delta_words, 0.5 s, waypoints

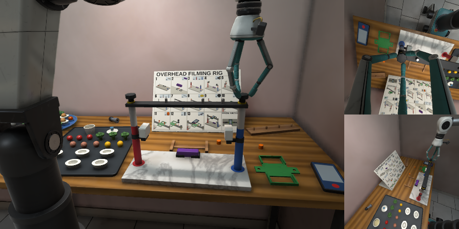R 196 175 618, 0 100 0, -90 0 44, 32, tips 0 -22 199, 22 7 199, -16 15 199. Base. Camera 1253, -2 35 93, 100 5 0

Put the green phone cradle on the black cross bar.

R right 83 up 2 near 6 ccw 30 open 43t500476500i518515500m476508500 B500500500
